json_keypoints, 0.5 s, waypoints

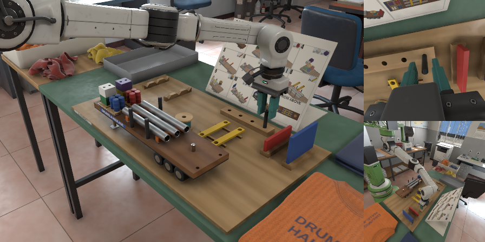R 900 -339 83, -1 0 -100, -31 -95 0, 30. Base. Camera -16 -607 606, 73 46 -51, 52 -85 -2
{"arm": {"points": [900.4, -338.9, 203.3, 907.5, -315.5, 83.2, 892.0, -362.8, 83.4]}, "base": [0.0, 0.0, 0.000]}

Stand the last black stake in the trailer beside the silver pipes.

{"arm": {"points": [899.9, -338.8, 203.5, 902.4, -329.5, 83.5, 896.2, -348.5, 83.5]}, "base": [0.1, -0.1, 0.000]}
